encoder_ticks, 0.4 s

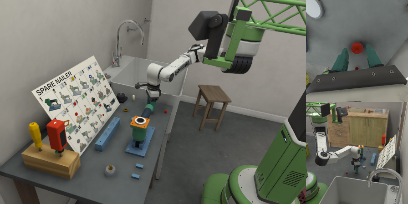R joints 67 78 -114 137 64 -83 -138, 688 -30 37, 0 0 -100, 53 -85 0, 48. Torso joints 408. Base. Camera 465 900 657, 19 -83 -52, -95 -29 11
2805,2936,752,3604,2778,1103,478,48,408,0,0,2048

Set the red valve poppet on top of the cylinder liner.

2805,2921,727,3588,2751,1115,473,48,408,0,0,2048
